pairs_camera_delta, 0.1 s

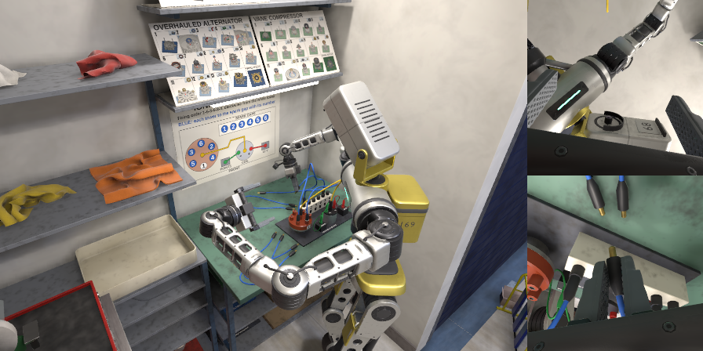R 169 65 1682, 27 94 22, 26 -30 92, 14. L -1 88 1075, 72 -25 65, -39 -92 9, 110. Base. Camera 1043, -1 -86 -52

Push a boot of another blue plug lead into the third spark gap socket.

R: position x=+22 y=-1 z=-12 rotation rx=+1.6 ry=+12.4 rz=-7.0 grip=-14 | L: position x=+0 y=+0 z=+0 | base forward=+0 left=+0 turn_left=+0.0
